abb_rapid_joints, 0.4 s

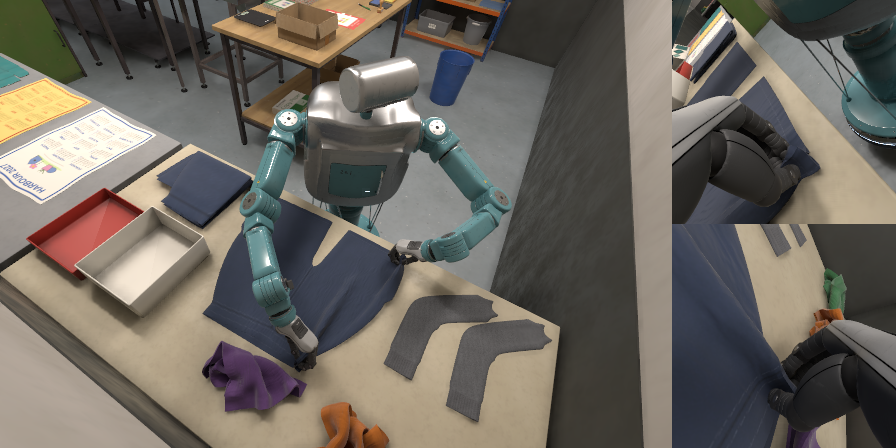R joints 87 17 -49 44 66 -57 -50, 781 -180 815, 32 -14 -94, 53 84 5, 2, tips 16 43 120, 21 60 123, 4 61 123. L joints 83 40 -64 96 108 -88 -69, 482 140 814, 0 0 -100, 53 85 0, 0, tips 16 -44 120, 20 -58 123, 4 -58 123. Torso joints 152. Base. Camera 1010 -151 1684, -61 7 -79, 2 100 7
T_ROB_R: MoveAbsJ [87.5,17.2,-49.2,44.2,66.3,-57.3,-50.0], vmax, fine, tool0;
T_ROB_R: g_MoveTo 2.2;
T_ROB_R: Set_thumb [16.0,43.2,119.9];
T_ROB_R: Set_index [21.0,60.0,123.4];
T_ROB_R: Set_middle [3.9,60.8,123.3];
T_ROB_L: MoveAbsJ [82.9,39.9,-64.2,95.7,107.9,-88.4,-68.5], vmax, fine, tool0;
T_ROB_L: g_MoveTo 0.0;
T_ROB_L: Set_thumb [16.0,-43.5,120.4];
T_ROB_L: Set_index [19.6,-58.5,123.2];
T_ROB_L: Set_middle [3.9,-58.1,122.9];
Set_torso [152.3];
Set_base [0.0,0.0,0.0];

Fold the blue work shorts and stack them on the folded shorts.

T_ROB_R: MoveAbsJ [86.9,17.9,-49.2,44.7,66.2,-57.6,-50.1], vmax, fine, tool0;
T_ROB_R: g_MoveTo 0.0;
T_ROB_R: Set_thumb [20.0,70.6,105.5];
T_ROB_R: Set_index [19.7,38.0,114.2];
T_ROB_R: Set_middle [4.7,48.7,118.7];
T_ROB_L: MoveAbsJ [82.6,39.4,-64.4,96.2,107.5,-87.9,-67.8], vmax, fine, tool0;
T_ROB_L: Set_thumb [20.4,-71.3,105.6];
T_ROB_L: Set_index [19.5,-34.7,113.7];
T_ROB_L: Set_middle [4.6,-47.4,119.4];
Set_base [-0.1,-0.1,0.0];
